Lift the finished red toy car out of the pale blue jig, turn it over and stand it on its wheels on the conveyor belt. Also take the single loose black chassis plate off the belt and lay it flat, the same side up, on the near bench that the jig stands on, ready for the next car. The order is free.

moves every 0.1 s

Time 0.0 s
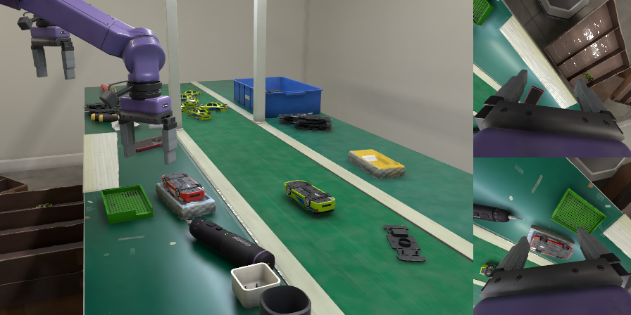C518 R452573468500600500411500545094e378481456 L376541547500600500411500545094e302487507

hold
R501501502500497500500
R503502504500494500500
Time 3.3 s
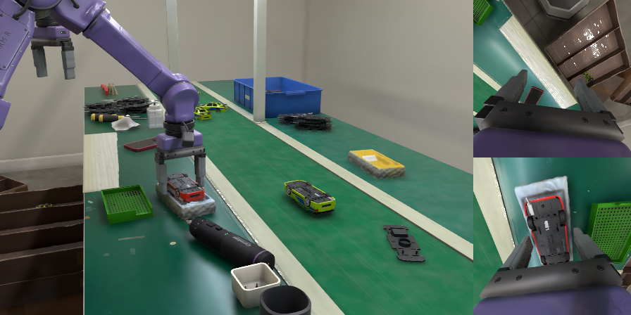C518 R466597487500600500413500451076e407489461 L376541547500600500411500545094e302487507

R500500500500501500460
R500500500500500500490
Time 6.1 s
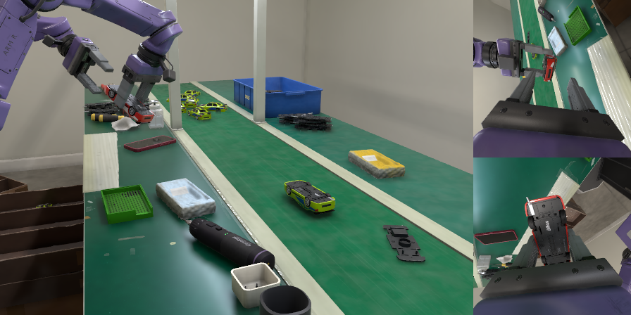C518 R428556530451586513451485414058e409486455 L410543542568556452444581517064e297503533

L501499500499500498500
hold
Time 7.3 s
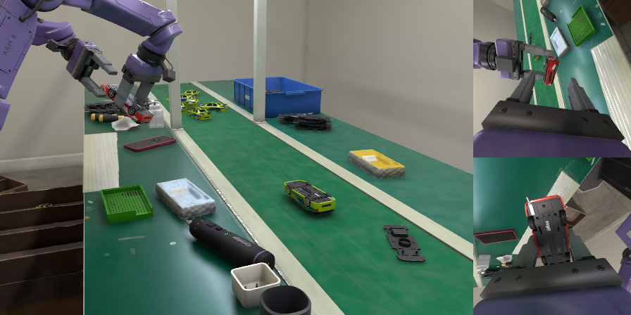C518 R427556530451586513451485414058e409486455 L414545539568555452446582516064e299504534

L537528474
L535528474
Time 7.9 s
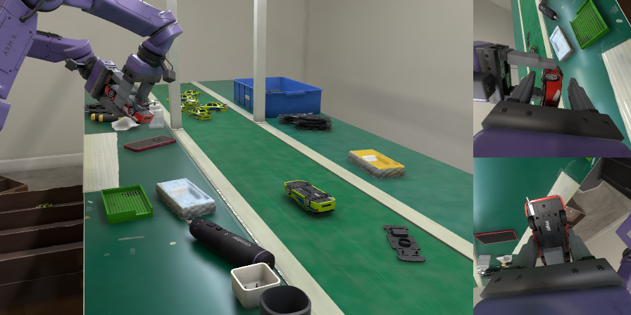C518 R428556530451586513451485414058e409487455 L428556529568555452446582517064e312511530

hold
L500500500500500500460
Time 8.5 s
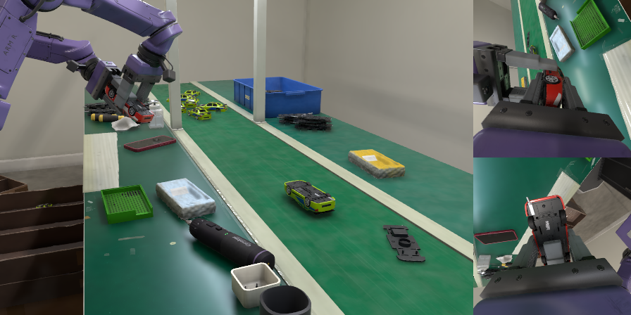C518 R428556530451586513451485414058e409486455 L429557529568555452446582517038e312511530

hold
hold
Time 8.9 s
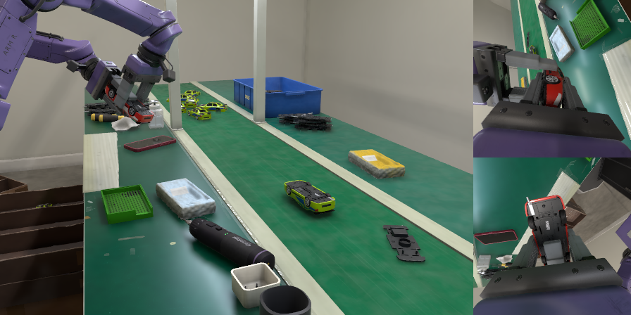C518 R428556530451586513451485414058e409487455 L429557529568555452445582517038e312511530

hold
hold
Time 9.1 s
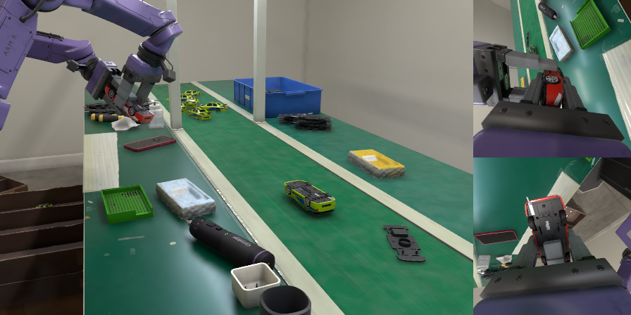C518 R428556530451586513451485414058e409487455 L429557529568555452445582517038e312511530

hold
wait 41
R499499500500500500536
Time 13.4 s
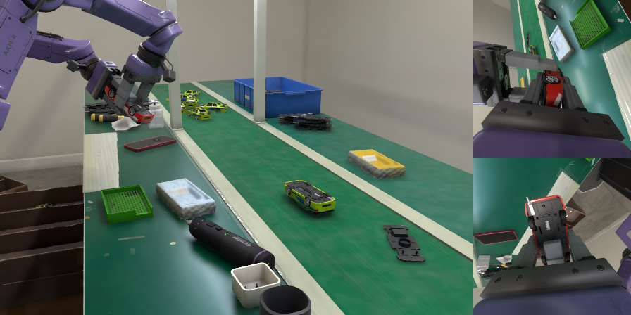C518 R428556530451586513451485414058e409487455 L429557529568555452445582517038e312511530

hold
hold
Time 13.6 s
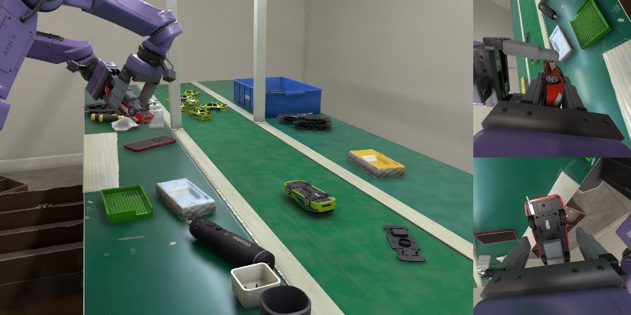C518 R428556530451586513451485414094e409487455 L429557529568555452446582517038e312511530

hold
hold
L500499500507505495500
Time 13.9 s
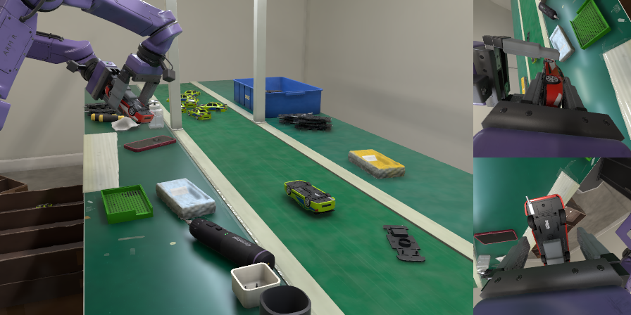C518 R427556530451586513451485414094e409487455 L429557529568555452446582517038e312511530

L500499500515512489500
L500499500527522481500
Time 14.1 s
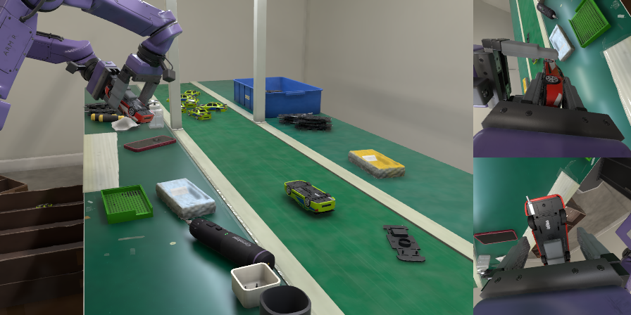C518 R427556530451586513451485414094e409487455 L429557529568555452450583524038e312511531

L499500500537530474500
L499499500543535469500
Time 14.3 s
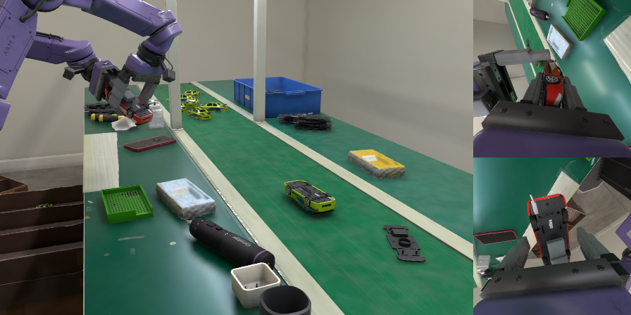C518 R427556530451586513451485414094e409487455 L429557529568555452465582545038e312513532

L499499500547537467500
L500499500548538466500
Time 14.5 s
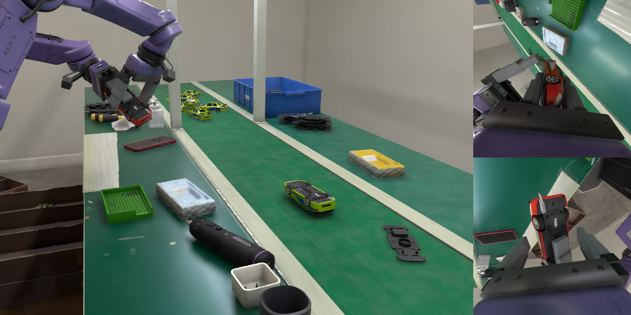C518 R427556530451586513451485414094e409487455 L428557529568555452490572568038e311514533

L500499499549539466500
L500500500548539466500
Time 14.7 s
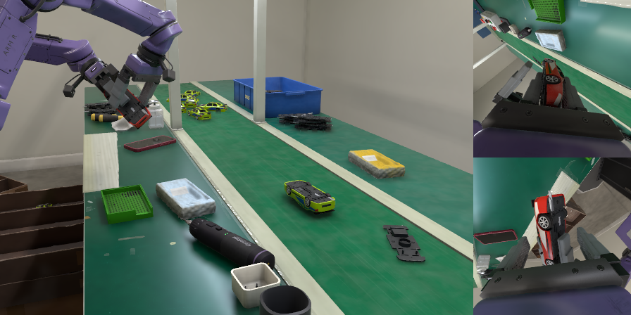C518 R427556530451586513451485414094e409487455 L429557529568555452518551584038e310516535

L500499500548539466500
R500501500503501502500 L500499500548539466500
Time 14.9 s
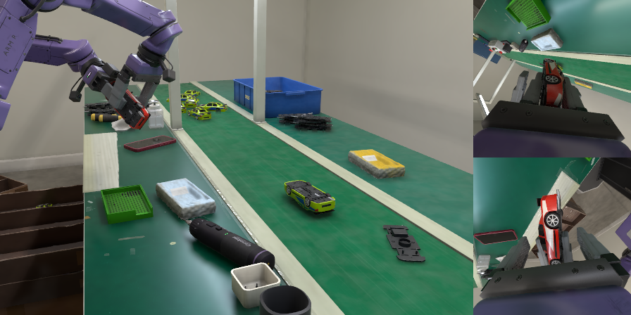C518 R427556530451586513451485414094e409487455 L429557529568555452544522587038e310518537

R499501500506502504500 L499499500549539465500
R498502501511504508500 L499499500549539465500
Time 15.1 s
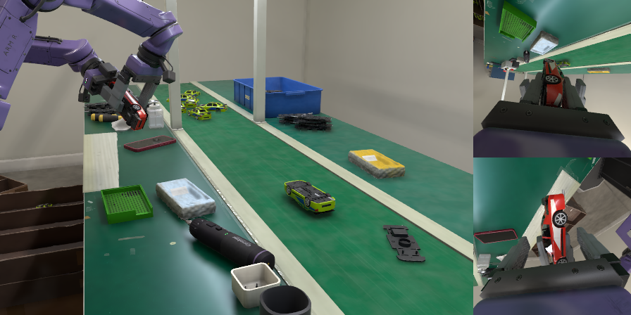C518 R427556530450585515451486414094e410486454 L429557529568555452563490577038e309520538

R498502501514506510500 L500500500548539465500
R497502501517507512500 L500500500548539466500
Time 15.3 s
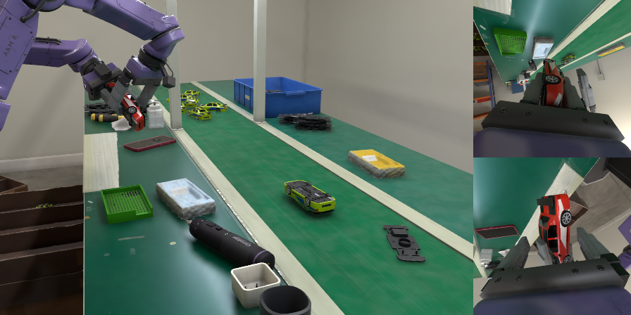C518 R427556530446581522449490415094e412486451 L428557529568555452572459556038e309522540

R498502501518507513500e517501475 L500499501548538466500
R498502501516506512500 L500499500546536468500
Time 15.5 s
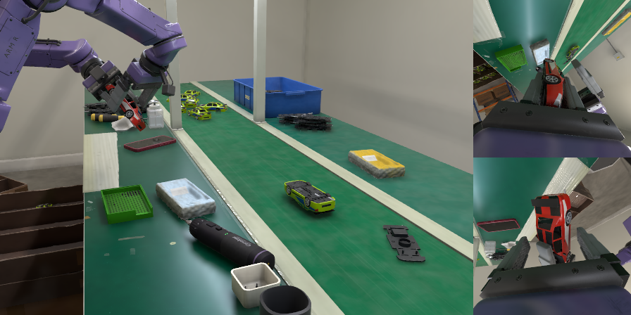C518 R427557530442575532446494416094e415486447 L429557529568555452571435526038e308525541

R499501501513505509500 L499499500541533470500
R499501501508504506500 L500499500533526476500
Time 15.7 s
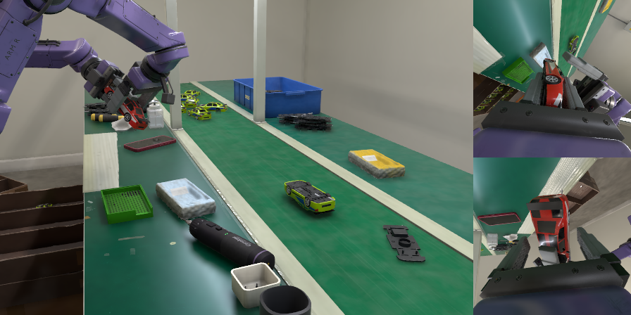C518 R426557530439568539444498417094e417487444 L429557529568555452561421496038e308527542

R499500500 L499500500523519483500
L500499500514511490500
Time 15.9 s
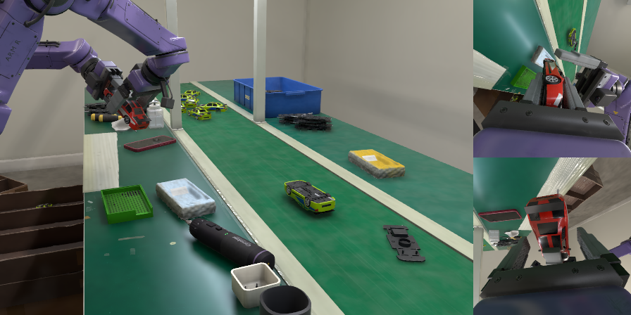C518 R426557531438565543443499418094e418487443 L429557529568555452550417476038e308529542

L499499500507506495500
L500499500
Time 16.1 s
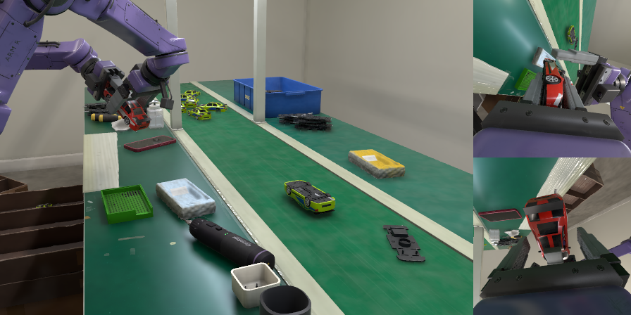C518 R426557530438565543442499418094e418487443 L429557529568555452546416470038e308529542

R500500500500500500460
R500500500500500500460
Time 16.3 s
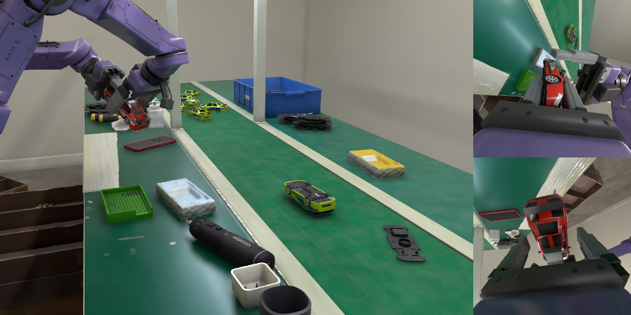C518 R426557530438565543442499418094e418487443 L429557529568555452545416469038e308530542

R500500500500500500460
R499499500500500500460
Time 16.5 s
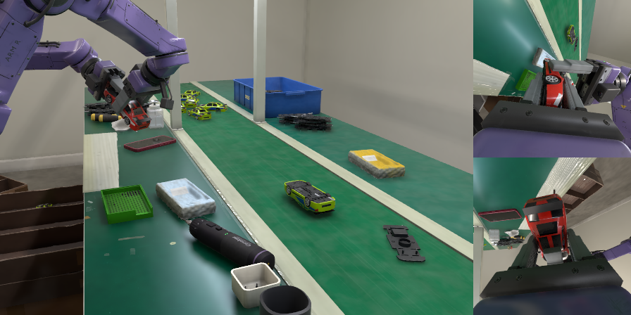C518 R426557530438565543442499418058e418487443 L429557529568555452545416469038e308530542

R500499500500500500490 L499499499
R500499500500500500490
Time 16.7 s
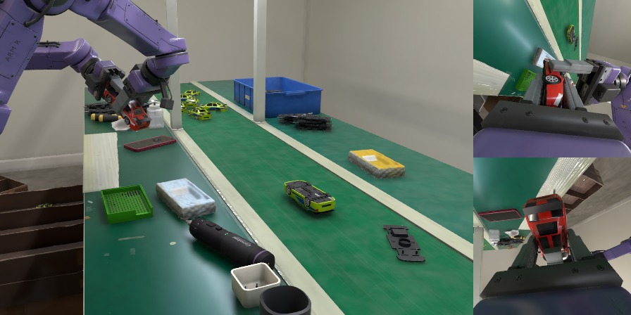C518 R426557530438565543442499418058e418487443 L429557529568555452545416469038e308530542

R500500500500500500490
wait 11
L499499499500500500526
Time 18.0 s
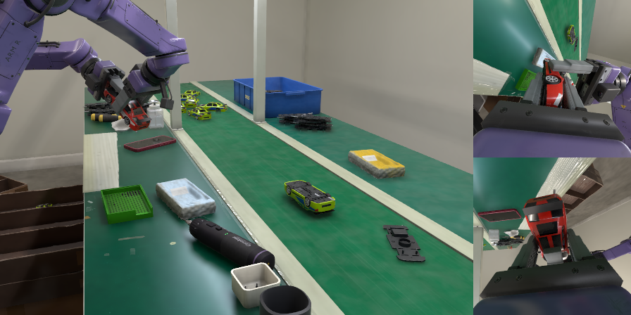C518 R426557530437565543443499418058e418487443 L429557529568555452545416469038e308529542

hold
hold
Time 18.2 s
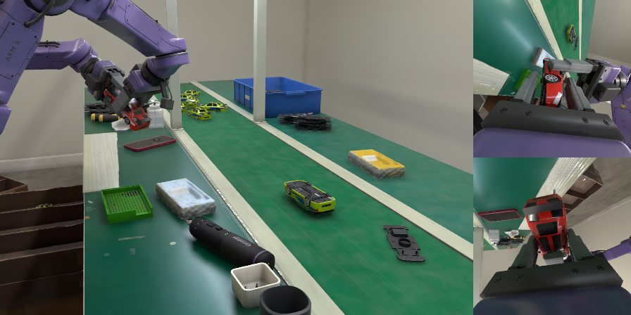C518 R426557530438565543442499418058e418487443 L429557529568555452545416469064e308529542

hold
R502501498 L497498503
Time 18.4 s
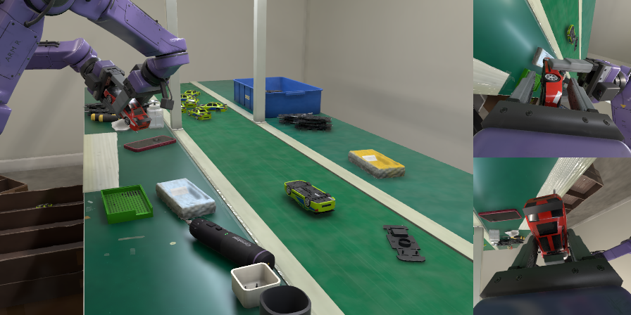C518 R426557530438565543442499418058e418487443 L428557529568555452545416469064e308529543

R509506494 L490492507
R520513488 L480484514
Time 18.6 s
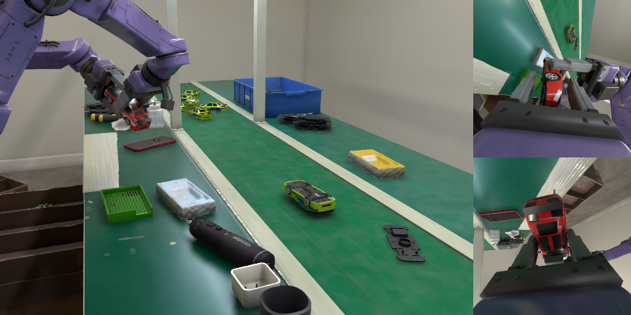C518 R427558530438565543442499418058e419487443 L428556529568555452545416469064e307529543

R534521483498502498500 L469474522
R546525482495506496500 L460468528
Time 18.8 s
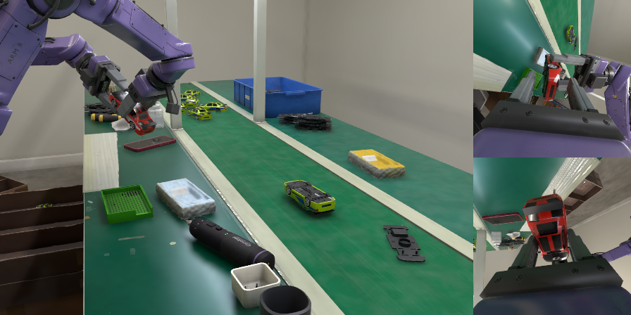C518 R431561528438565543442499418058e421489442 L424553532568555452545416469064e303527544

R557524485491510493500e509509511 L455464531
R563522489488514491500e505508517 L456465530
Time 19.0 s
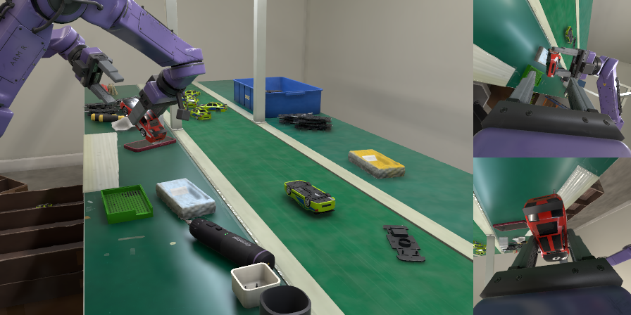C518 R440565525442569543439497421058e423491443 L417547537569555452545416469064e297525546

R567520492487516489500e503509523 L462470526
R568519493486517488500 L472478519
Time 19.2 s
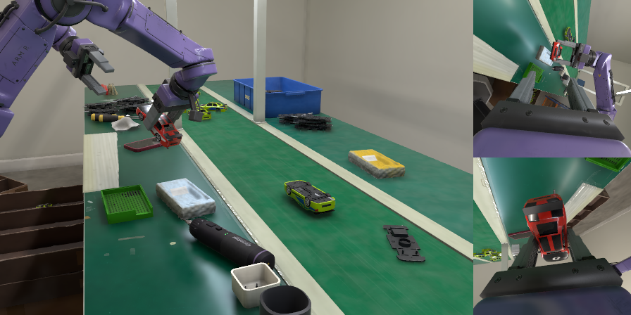C518 R450568523449575543432495427058e424492446 L410542542569555452545416469064e292523548

R570518493486517488500 L484488511
R570518493485517488500
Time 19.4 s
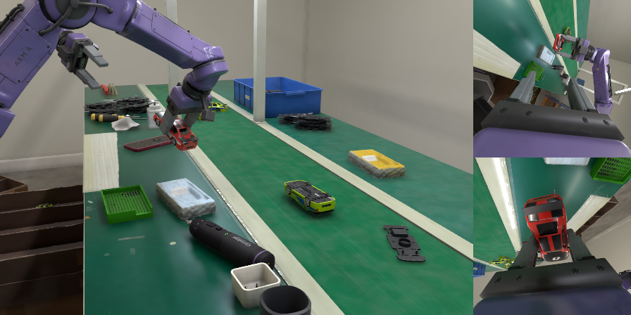C518 R461571522457581541426494433058e425494450 L407539544569555452545416469064e289522548

R570518493485517488500 L498498501
R569517494485518488500
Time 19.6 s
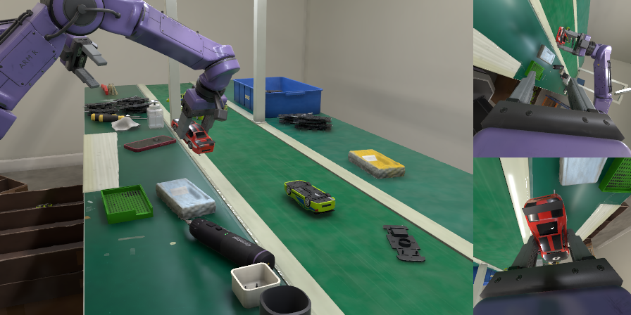C518 R472574521466586537420494441058e427498454 L406539544568555452545416469064e289522548

R569517493485518488500e513532528
R568519493486517488500e516538528
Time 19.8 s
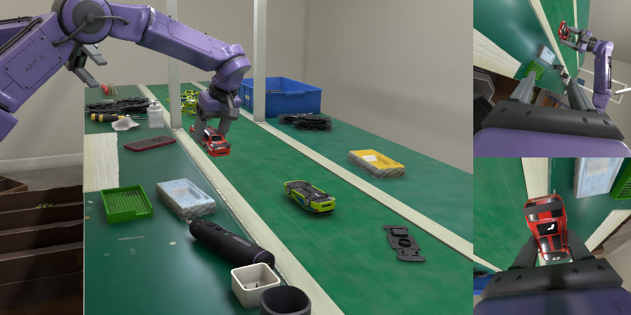C518 R483577520475591533414494449058e429502458 L406539544568555452545416469064e289522548

R566525493486517488500
R560534494488515490500
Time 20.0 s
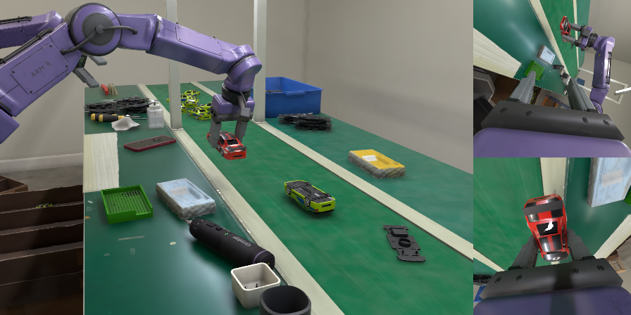C518 R493580519483595528410496458058e432509462 L406539544568555452545416469064e289522548

R547544495490512492500
R532550497493508494500
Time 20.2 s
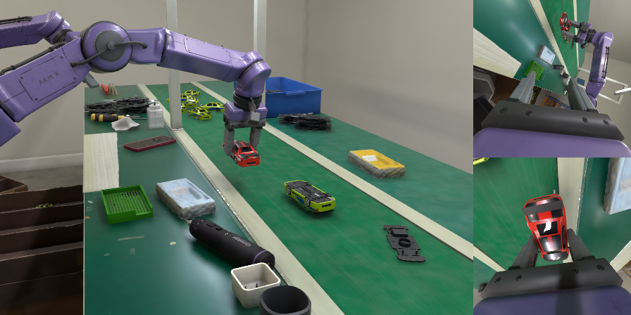C518 R502587518489597522406498465058e436518465 L406539544568555452545416469064e289522548

R517546499
R507538500
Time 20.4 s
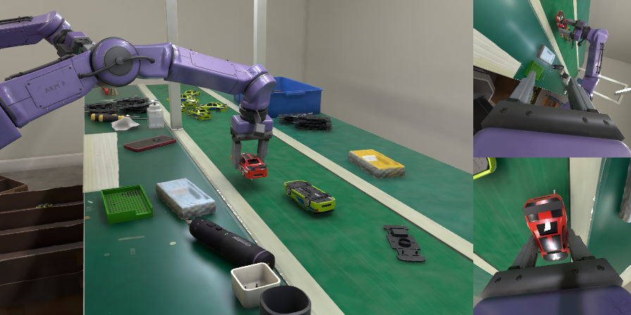C518 R506595517492598520405499468058e438524467 L407539544568555452545417469064e289522548

R502527500
R500519500
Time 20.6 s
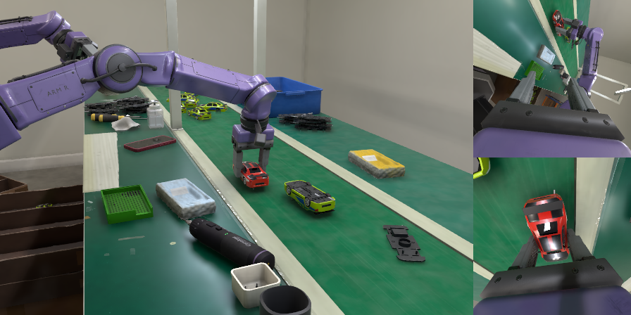C518 R506600517493598519405500468058e438527467 L406539544568555452545416469064e289522548

R500511500
hold
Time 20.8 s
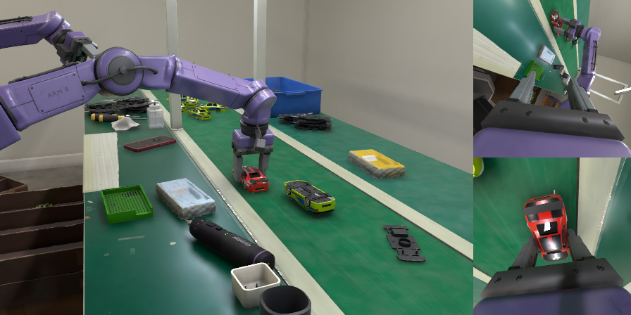C518 R506602517493598519405500468058e439528468 L406539544568555452545416469064e289522548

hold
hold
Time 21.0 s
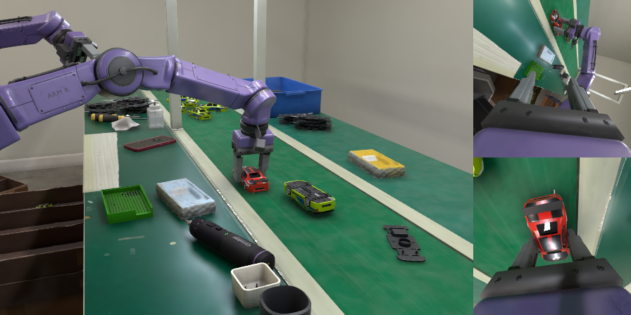C518 R506602517494598519405500468058e439528468 L406539544568555452545416469064e289522548

hold
R500502500501501500520
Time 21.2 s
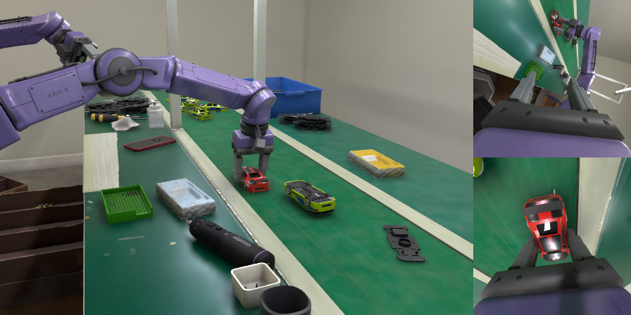C518 R506602517493598519405500468058e439528468 L406539544568555452545416469064e289522548

hold
hold
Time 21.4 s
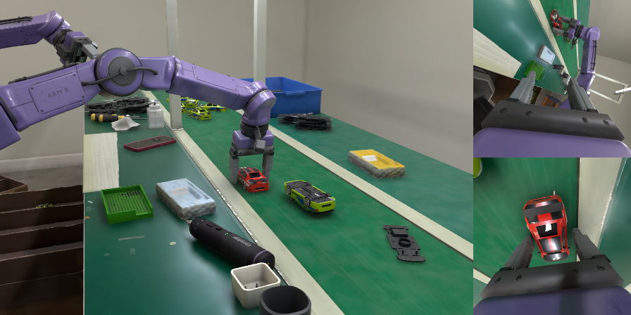C518 R507603517493598519405500469078e439528468 L406539544568555452545416469064e289522548

hold
R499495500
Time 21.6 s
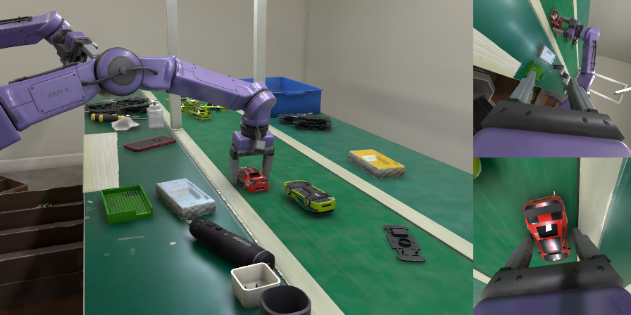C518 R507603517494598520405500469078e439528468 L406539544568555452545416469064e289522548

R499486500
R500473500500499500500
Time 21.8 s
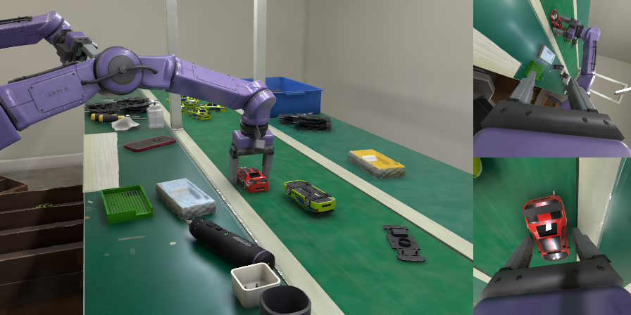C518 R506602517494598520405500469078e438527467 L406539544568555452545416469064e289522548

R502457498499499499500
R506449492498497497500
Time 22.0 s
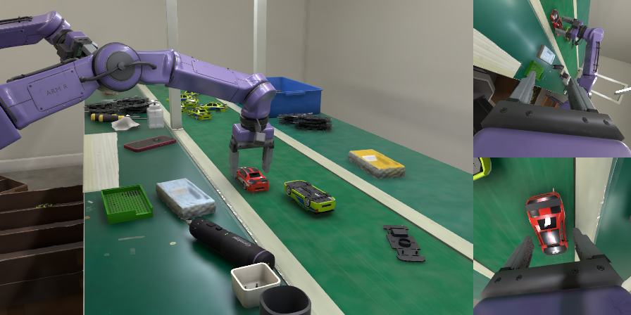C518 R507596517494598520405500468078e438525467 L406539544568555452545416469064e289522548

R514451480495494493500
R522461469491490489500
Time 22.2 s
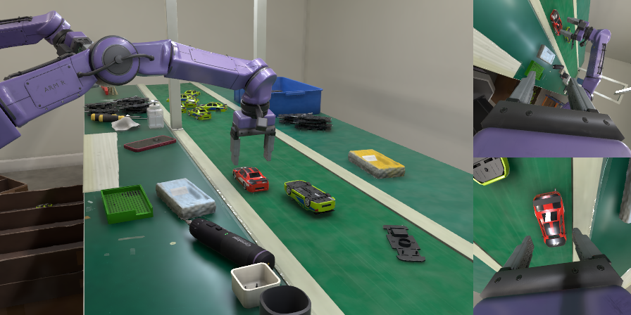C518 R508588515496598518406502466078e438521465 L406539544568555452545416469064e289522548

R528477460489487487500e496488496
R532489457488486485500 L500500500
